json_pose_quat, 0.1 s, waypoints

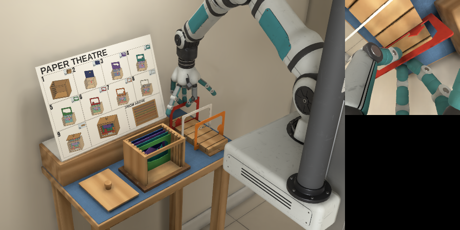R 672 -87 919, 0 0 -100, 100 5 0, 14, tips 0 -15 146, 112 -36 129, 9 12 146, -9 12 147, -112 -36 129. Base. Camera -448 849 1757, 67 -53 -52, -61 -79 1
{"arm": {"position": [0.672, -0.087, 0.919], "rotation": [0.000, 0.690, 0.724, 0.001], "gripper": 0.014, "thumb": [0.000, -0.015, 0.146], "index": [0.112, -0.036, 0.129], "middle": [0.009, 0.012, 0.146], "ring": [-0.009, 0.012, 0.147], "little": [-0.112, -0.036, 0.129]}, "base": [0.000, 0.000, 0.000]}

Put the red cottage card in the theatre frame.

{"arm": {"position": [0.672, -0.088, 0.918], "rotation": [0.002, 0.690, 0.724, 0.001], "gripper": 0.015, "little": [-0.112, -0.037, 0.129]}}
